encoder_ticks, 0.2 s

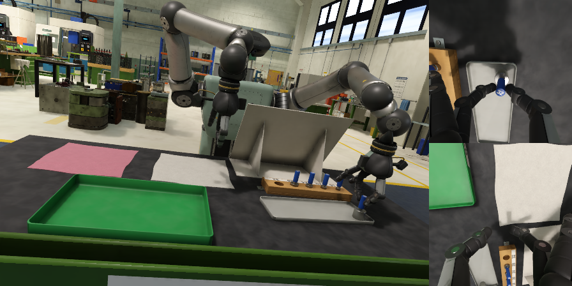R joints 144 15 -131 95 -65 55 -19, 510 -121 1034, -11 0 -99, -99 0 11, 30, tips 0 -25 145, 23 103 129, 0 23 147, -23 103 129. L joints 126 23 -144 70 -69 46 -52, 632 311 938, -6 0 -100, 100 0 -6, 15, tips 0 18 144, 23 -101 131, 0 -15 146, -23 -101 130. Torso joints 602. Base. Camera 1283 -252 1231, -95 15 -26, 11 98 15
3685,2219,553,3133,1303,2669,1831,30,0,-25,145,23,103,129,0,23,147,-23,103,129,3487,2309,408,2843,1262,2569,1458,15,0,18,144,23,-101,131,0,-15,146,-23,-101,130,602,0,0,2048

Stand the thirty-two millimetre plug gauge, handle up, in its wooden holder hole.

3685,2219,553,3133,1303,2669,1831,30,0,-24,145,23,103,130,0,23,147,-23,103,130,3489,2308,407,2841,1260,2571,1455,0,0,4,139,23,-97,134,0,6,137,-23,-97,133,602,0,0,2048
